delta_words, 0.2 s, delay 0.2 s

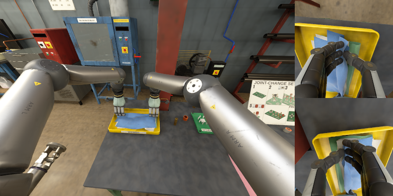R 45 525 490, -1 99 -12, -7 -12 -99, 0, tips 0 -8 143, 23 6 146, 0 10 146, -23 8 146. L -187 527 502, -1 99 -12, 7 12 99, 0, tips 0 7 143, 23 -8 147, 0 -10 146, -23 -8 146. Base. Head 6 37. Camera 559, 0 61 79, 100 0 0

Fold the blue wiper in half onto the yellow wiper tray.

R down 1 away 2 tipaway 0 open 25t500485501i500514501m500510500r500511501 L down 1 away 3 tipaway 0 open 26t500516502i500490500m500490501r500490500 B500500500
